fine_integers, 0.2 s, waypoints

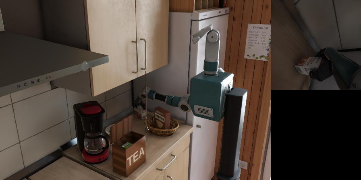R 714 -294 92, -2 -47 -88, 100 -2 -1, 50, tips 16 16 124, 21 81 125, 4 80 125, -12 78 122, -28 89 109. Camera -448 1336 985, 56 -75 -35, -81 -59 -2
71382,-29447,9178,19687,19303,-5022,4985,1556,1603,12429,2102,8131,12547,392,8045,12537,-1237,7772,12195,-2756,8897,10906

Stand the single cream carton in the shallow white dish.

71412,-28801,10251,18948,19926,-4838,3420,1632,3645,12026,2029,6946,12353,392,7145,12337,-1230,7386,12104,-2755,8697,10906
